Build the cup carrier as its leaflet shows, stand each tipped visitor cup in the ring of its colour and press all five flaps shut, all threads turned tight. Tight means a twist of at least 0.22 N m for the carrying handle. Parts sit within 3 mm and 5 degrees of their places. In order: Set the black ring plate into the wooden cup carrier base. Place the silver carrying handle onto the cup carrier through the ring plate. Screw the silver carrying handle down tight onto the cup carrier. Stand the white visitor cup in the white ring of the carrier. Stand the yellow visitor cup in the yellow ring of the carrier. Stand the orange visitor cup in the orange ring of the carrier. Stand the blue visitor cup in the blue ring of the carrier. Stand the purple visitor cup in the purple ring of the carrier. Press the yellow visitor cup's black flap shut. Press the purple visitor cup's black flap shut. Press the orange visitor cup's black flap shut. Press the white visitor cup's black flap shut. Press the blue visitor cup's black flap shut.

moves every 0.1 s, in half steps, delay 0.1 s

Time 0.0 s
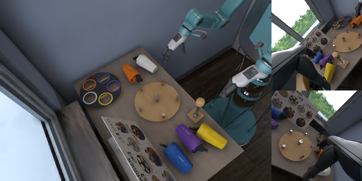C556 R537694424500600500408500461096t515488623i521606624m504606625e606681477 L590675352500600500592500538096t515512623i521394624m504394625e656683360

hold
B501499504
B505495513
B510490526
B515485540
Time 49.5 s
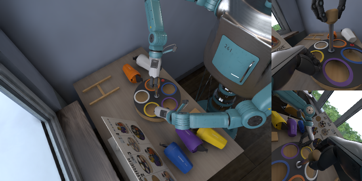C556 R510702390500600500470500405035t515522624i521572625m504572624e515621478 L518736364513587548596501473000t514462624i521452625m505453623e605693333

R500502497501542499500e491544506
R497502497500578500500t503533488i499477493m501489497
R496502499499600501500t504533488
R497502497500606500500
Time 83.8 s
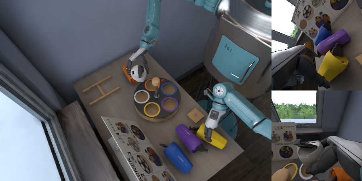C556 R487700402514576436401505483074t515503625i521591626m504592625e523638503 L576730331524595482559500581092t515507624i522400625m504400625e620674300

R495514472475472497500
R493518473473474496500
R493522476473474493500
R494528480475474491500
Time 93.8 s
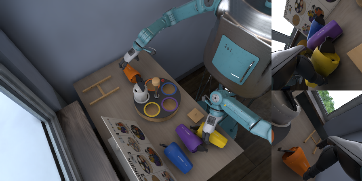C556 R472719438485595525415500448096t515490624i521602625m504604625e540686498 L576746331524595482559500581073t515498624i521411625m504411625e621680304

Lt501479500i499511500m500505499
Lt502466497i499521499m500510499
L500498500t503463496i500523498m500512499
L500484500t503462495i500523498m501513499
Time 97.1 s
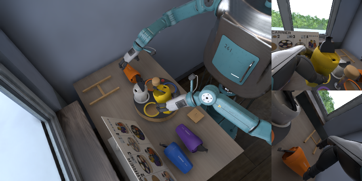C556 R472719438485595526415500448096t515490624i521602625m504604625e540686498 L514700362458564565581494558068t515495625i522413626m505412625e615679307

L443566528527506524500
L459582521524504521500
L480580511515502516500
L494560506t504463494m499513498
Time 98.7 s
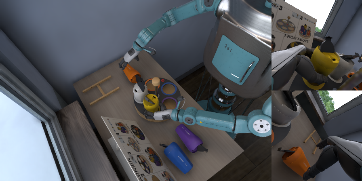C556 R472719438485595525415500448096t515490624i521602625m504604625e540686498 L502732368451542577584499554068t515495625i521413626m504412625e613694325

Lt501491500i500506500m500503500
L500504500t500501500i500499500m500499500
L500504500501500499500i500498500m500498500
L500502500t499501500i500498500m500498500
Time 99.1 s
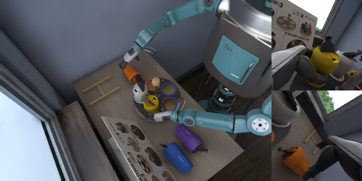C556 R472718438485595525415500448096t515490624i521602625m504604625e540686498 L502733368451541577584499554072t516498624i521411626m504411625e612694325

Lt500501500i500498500m500498500
Lt500505500i500495500m500495500
Lt500510500i500489500m500490500
Li500492500m500490500
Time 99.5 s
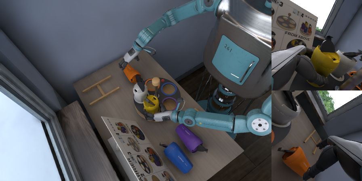C556 R472719438485595525415500448096t515490624i521602625m504604625e540686498 L502733368452541577584498554085t515504625i521404626m504405625e612694325

Li500494500
hold
hold
hold
hold
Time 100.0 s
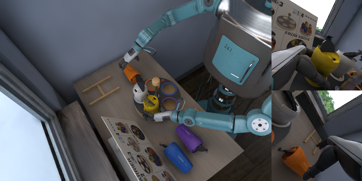C556 R472719438485595525415500448096t515490624i521602625m504604625e540686498 L502733368452541577584498554095t515508624i522398626m504398625e612694325

L511490483
L524478462t500502499i500497499m501497500
L536466439497500500500t500504499i500496499m501495500
L543460427494500497500
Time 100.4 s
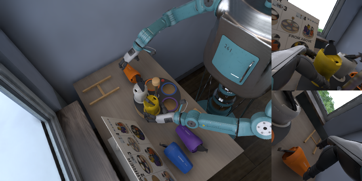C556 R472719438485595525415500448096t515490624i521602625m504604625e540686498 L507729361451542577584498554096t515510624i522396625m504396625e617692317

L537472430486498489500m500498500e530450428
L529488441476498481500e512444441
L520496446470498479500
L519500448469498477500
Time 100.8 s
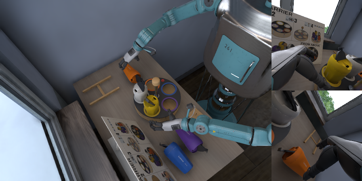C556 R472719438485595525415500448096t515490624i521602625m504604625e540686498 L513726347456558568583498556096t515512623i522396625m504394625e622682305

L519500451469498477500
L517500452469498477500
L517502452468498479500
L516502453468498479500
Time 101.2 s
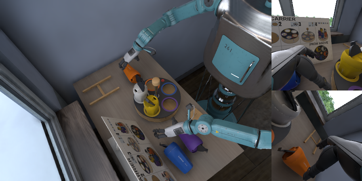C556 R472719438485595525415500448096t515490624i521602625m504604625e540686498 L518727336466579551581497558096t515512623i522396625m504394625e620672299

L517502452469498477500
L516502451469498477500e485460490
L517502452470498479500e482464493
L516502453470498479500
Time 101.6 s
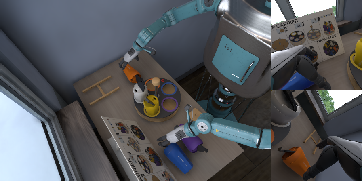C556 R472719438485595525415500448096t515490624i521602625m504604625e540686498 L522728325479592532580498560096t515512623i522396625m504394625e618665297

L516504453469496477500
L516504453469496477500
L514502455470498479500
L514504458472498480500
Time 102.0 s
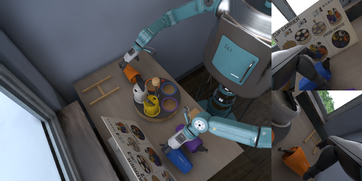C556 R472718438485595525415500448096t515490624i521602625m504604625e540686498 L526729314494599510578499562096t515512623i522396625m504394625e614660297

L512504466476498484500
L509502477483498489500
L504500487
L501500496497500497500
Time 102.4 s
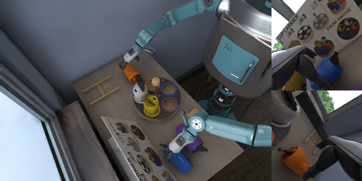C556 R472719438485595525415500448096t515490624i521602625m504604625e540686498 L528730308502600497577500563096t515512623i522396625m504394625e612659298

hold
hold
R500524500t500499500i500503499m500502500
R501550501t500498499
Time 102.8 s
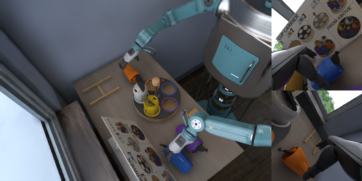C556 R472720438485595526415500448096t515489624i521603625m504605625e540686498 L528730308503600497577500563096t515512623i522396625m504394625e611659299

R501574501500502500500i500503499
R499584501
R500580500
R500566500
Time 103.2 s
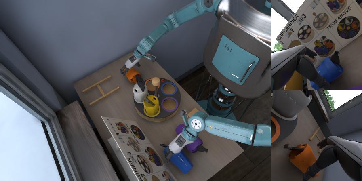C556 R472737438485595526414501449096t515488623i521606624m504606625e545692496 L528730308503600497577500563096t515512623i522396625m504394625e611659299

R500552500
R501540499
R500522500
hold
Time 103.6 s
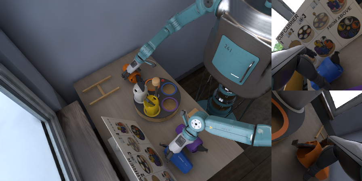C556 R472745438485595526414500449096t515488623i521606624m504606625e547694494 L528730308503600497577500563096t515512623i522396625m504394625e611659299

hold
Rt500506502i500497501m500497500
Rt500511502i500492501m500492500
Rt500515501i500489501m500488500
Rt500505501i500488500m500488500
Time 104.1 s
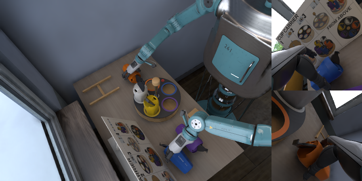C556 R472745438485595526414500449091t515494624i521599626m504600625e547694494 L528730308503600497577500563096t515512623i522396625m504394625e611659299

Rt500495500i500501500m500488500
Rt500507502i500492502m500498500
Rt500523502i500485502m500497500
Rt501537501i499476501m501493500
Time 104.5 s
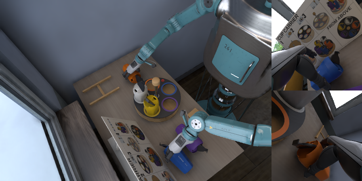C556 R472745438485595526414500449079t515498626i521593626m504592625e547694494 L528730308503600497577500563096t515512623i522396625m504394625e611659299

R500498500t501532500m501491499
R500486500t502531498i499477499m500489499
R500470500
R500456500m500489499
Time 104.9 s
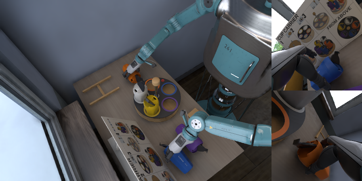C556 R472744438485595526414500449074t515502626i521592626m504591625e546693495 L528730308503600497577500563096t515512623i522396625m504394625e611659299

R500452500
R499456499
R499464499
R500478500
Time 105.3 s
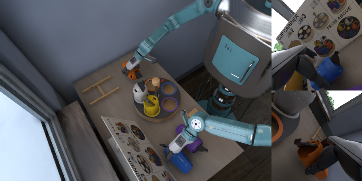C556 R472734438485595526414500449074t516501626i521591626m504590625e544691496 L528730308503600497577500563096t515512623i522396625m504394625e611659299

hold
R500498500
hold
R500496500
R501482499493500499500
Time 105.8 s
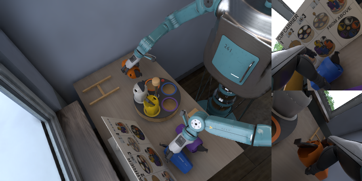C556 R472733438485595526414500449074t516501626i521591626m504590625e544691497 L528730308503600497577500563096t515512623i522396625m504394625e611659299

R503464500483502494500
R503444500475504489500 L500500500
R503430500469506486500
R504424499466506486500
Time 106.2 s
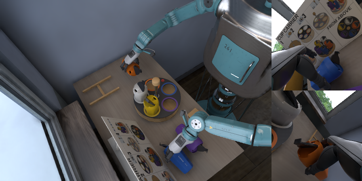C556 R473722437492599509413498451074t516501626i521591626m504590625e543687500 L528730308503600497577500563096t515512623i522396625m504394625e611659299

R506424500465508484500
R509426497465508484500
R510432496465506484500
R516442490465506484500
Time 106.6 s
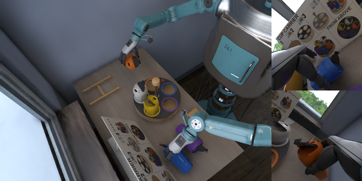C556 R475707436503598483410496456074t515501626i521591626m504590625e543684504 L528730308503600497577500563096t515512623i522396625m504394625e611659299

R523450486465506484500
R534466478465506484500
R543482469465508484500
R551494461465508484500
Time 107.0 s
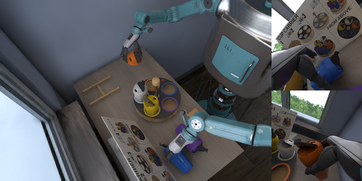C556 R482699430513590458408495462074t515501626i521591626m504590625e548688504 L528730308503600497577500563096t515512623i522396625m504394625e611659299

R557500458463506486500
R558504457463506486500
R558506457465506484500
R553512459465506484500
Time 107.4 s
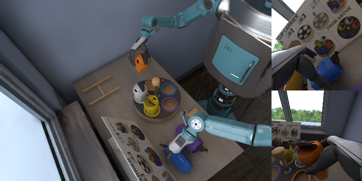C556 R495699420519573435405497468074t515501626i521591626m504590625e560698500 L528730308503600497577500563096t515512623i522396625m504394625e611659299

R547524465465506484500
R536546473466506486500
R527562482468506487500
R516564490479504490500
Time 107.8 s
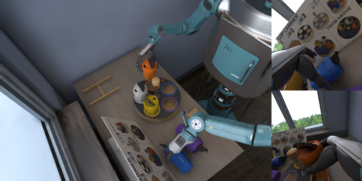C556 R503707414523552418404499473074t515501626i521590626m504590625e575706494 L528730308503600497577500563096t515512623i522396625m504394625e611659299

R507554496490502496500
R501530499
R500510500
hold
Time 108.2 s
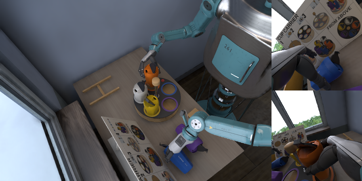C556 R504714413523548415403500474074t515501626i521590626m504590625e579707492 L528730308503600497577500563096t515512623i522396625m504394625e611659299

hold
R497516500497500497500
R497534500494500497500
R497544500494500497500
R500546500
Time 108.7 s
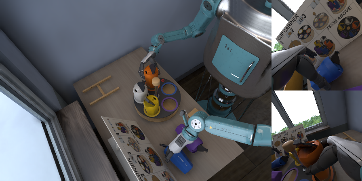C556 R503719413524546414404501474074t515501626i521590626m504590625e580708491 L528730308503600497577500563096t515512623i522396625m504394625e611659299

R500538500
R501530501
R500524500
R500520500t502524500i500485500m500493499
